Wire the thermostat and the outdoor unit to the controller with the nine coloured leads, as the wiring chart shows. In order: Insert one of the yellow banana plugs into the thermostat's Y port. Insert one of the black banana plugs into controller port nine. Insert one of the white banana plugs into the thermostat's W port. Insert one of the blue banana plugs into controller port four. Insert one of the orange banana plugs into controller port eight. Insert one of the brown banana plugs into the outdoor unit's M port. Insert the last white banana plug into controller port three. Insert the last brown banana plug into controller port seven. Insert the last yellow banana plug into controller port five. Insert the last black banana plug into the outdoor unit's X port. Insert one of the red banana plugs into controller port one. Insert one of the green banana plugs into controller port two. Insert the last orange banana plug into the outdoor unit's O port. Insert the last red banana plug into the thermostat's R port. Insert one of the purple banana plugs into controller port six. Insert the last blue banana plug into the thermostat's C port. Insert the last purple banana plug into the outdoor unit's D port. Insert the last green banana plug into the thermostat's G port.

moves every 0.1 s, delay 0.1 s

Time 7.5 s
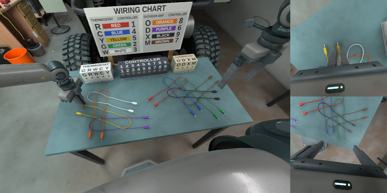C555 R594597337500600500595500532128e658529280 L408655344500600500516500599021e360550286

hold
L500500499
L500502499
L500504499
hold
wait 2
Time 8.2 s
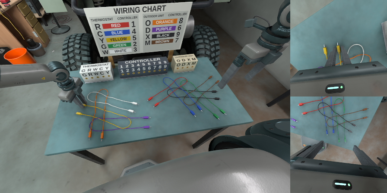C555 R594597337500600500595500532128e658529280 L408656345500600500516500599021e360550286

L499500498501500500479
hold
hold
hold
hold
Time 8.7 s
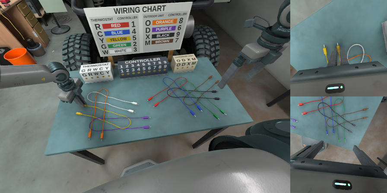C555 R594597337500600500595500532128e658529280 L408657344500600501517500599011e359550286

hold
R501502501500504500496 L499493499
R502506505500510500484 L500485499
R506515511500520500500 L501469502500502499500
R509524518500530500483 L505457505500506500500
R513533525500542500500 L514452517500516500500
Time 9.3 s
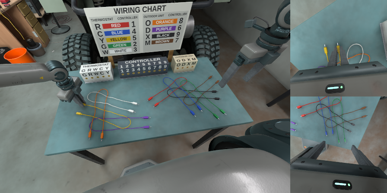C555 R595599339500600500598500521099e658530281 L408652345500600501517499599011e359547285

R516540531501551500482 L525456530500527501500
R518545535501556500500 L535469544500539501500
R519548537501559499483 L542483553500547501500
R519548537500560499500 L547492558501551501500e554504549
R519548536500561499483 L549497560501553501500
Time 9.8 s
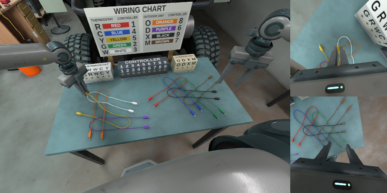C555 R601615351500600499589500455060e657538288 L419639358499600500555500583011e371543297

R518547536501561500500 L549499561502554501500
R518546535501559500489 L547501560502553501500
R516542532501554499500 L541510554503546500500
R514537528501547499495 L532520546502537500500
R511528521501537499500 L519525533502524500500
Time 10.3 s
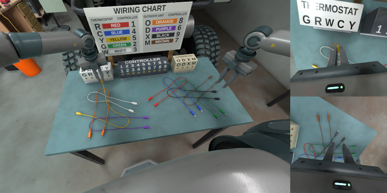C555 R608633365499600499533499406026e654550296 L436640381499600502595500531011e393549312

R508519515501526499500 L509525521
R504511509501516500500 L502519510
R502505504501510500500 L499512504
hold
R500501500
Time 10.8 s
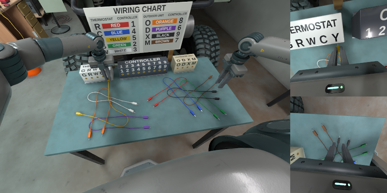C555 R611640370500600500503500400026e653555298 L440648388500600503599500516011e399555315

hold
hold
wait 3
R500498498
R499497497
hold
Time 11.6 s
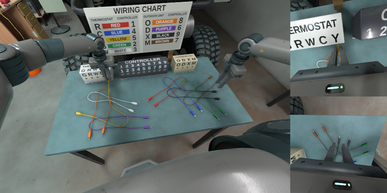C555 R611640370500600500502500400026e653555298 L440648388500600503599500516011e399556315

hold
hold
hold
L499498502
L499498505
L499498508
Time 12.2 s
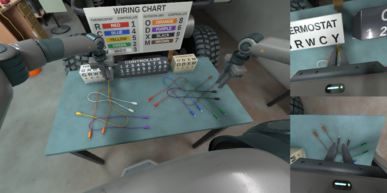C555 R611640370500600500502500400026e653554298 L440648389500600503599500516011e400556315

L498499509
L498499507
hold
hold
hold
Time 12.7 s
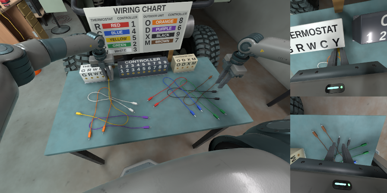C555 R611640370500600500502500400026e653554298 L439648391500600502599500516011e403557316

hold
L499498504
L498497507502500500500
L498497511503500500500
L497496514505500501500
L497495517506500501500
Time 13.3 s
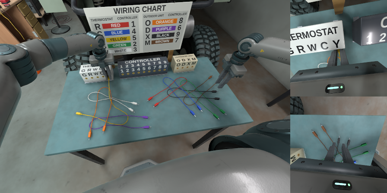C555 R611640370500600500502500400026e653555298 L439648393500600503599500516011e404557317

L497495517507500501500
hold
hold
L497496511505500500500
L498497505503500500500
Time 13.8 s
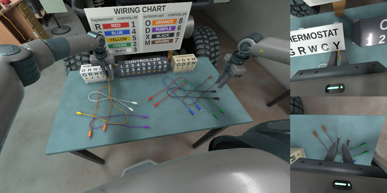C555 R611640371500600500502500400026e653555299 L439648395499600504599500516011e405558318

L499497502502500500500
L499498499501500500500
hold
hold
L500498500
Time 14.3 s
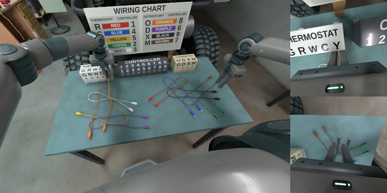C555 R611640370500600500502500400026e653555298 L439648394499600504599500516011e404557317

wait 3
R499499499
R497499500
R496499500
R493500501500500501500e497506506
R492500502500501501500e496506508
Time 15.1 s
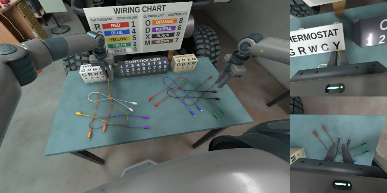C555 R610640370500600500502500400026e653555298 L439648394499600504599500516011e404557316

R490501503499501502500e495507510
R488501504e494508512
R486500505499501502500e493510513
R484500506e493510513
R482499507e492508515
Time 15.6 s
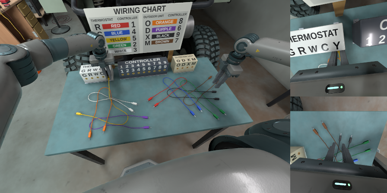C555 R606641372497600499501499400026e651558301 L439649394499600504599500516011e404557316

R481498508500501501500e491505517
R481496510e490505518
R481495511e489502520
R482493511500500500500e489503519
R482492511e489501519
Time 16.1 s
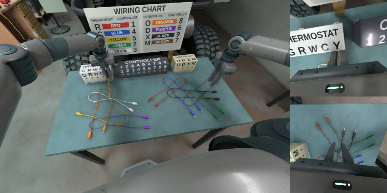C555 R599641375496600499500499400026e648559307 L439649394499600504599500516011e404557316

R483491511e489498519
R485490511500500499500e488496520
R486489511501500498500e489495518
R488488510e489493518
R490489509501499498500e490493516
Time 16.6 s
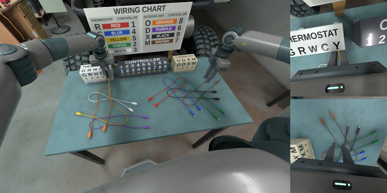C555 R593638380497600499500499400026e645557313 L439649394499600504599500516011e404557316

R492489508e491493514
R494490507501500499500e492495512
R495491506501500499500e494495509
R496493504e494496509
R497495502501500499500
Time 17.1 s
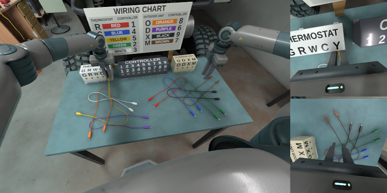C555 R591634383499600500500500400026e643555316 L439649394499600504599500516011e404557316

hold
hold
hold
hold
R505500496 L500498498500500499500
R511502491 L500498497499500499511
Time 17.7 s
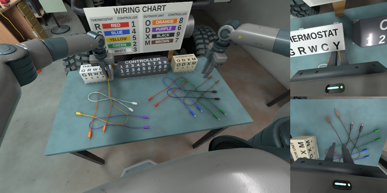C555 R590633384500600500500500400026e642554317 L439648394499600504599500516011e404557316

R524506483
R534510475500499500500 L500497497
R543513469 L500493494499500500500
R545514467 L501486490
R539511472 L503476482498495500500
